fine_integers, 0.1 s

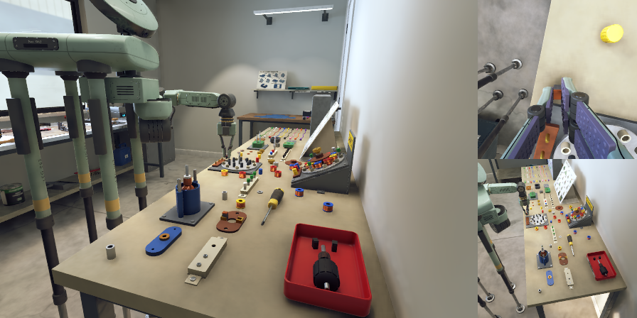R 490 230 29, 0 0 -100, 99 -10 0, 10. Base. Camera 509 -975 331, 3 96 -26, 100 -3 1
49032,22990,2938,-23305,-21056,7,991,0,0,0

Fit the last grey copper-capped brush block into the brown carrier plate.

49037,22995,2978,-23312,-21050,-2,782,3,-5,-2
